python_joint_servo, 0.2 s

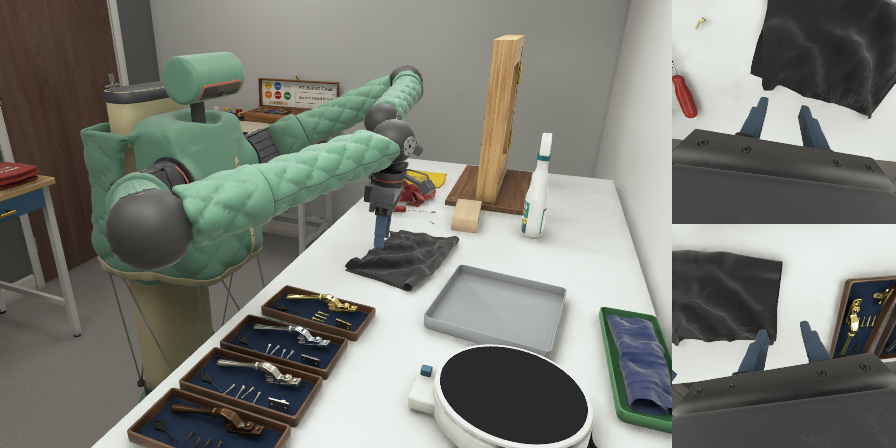R joints 109 44 -91 114 -70 97 -118, 655 -134 117, -7 -2 -100, 17 -99 1, 45. L joints 120 44 -101 128 107 -84 81, 574 106 108, 11 0 -99, 0 -100 0, 43. Torso joints 457. Base. Camera 1004 -1059 558, -41 83 -39, 90 45 0
right.servo_j([1.896, 0.762, -1.596, 1.997, -1.225, 1.693, -2.060])
right.gripper.move(0.045)
left.servo_j([2.098, 0.771, -1.765, 2.241, 1.860, -1.472, 1.422])
left.gripper.move(0.043)
torso.move(0.457)
base.move(0.000, 0.000, 0.000)

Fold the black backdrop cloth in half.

right.servo_j([1.896, 0.762, -1.596, 1.998, -1.226, 1.693, -2.061])
left.servo_j([2.097, 0.772, -1.766, 2.241, 1.860, -1.471, 1.420])
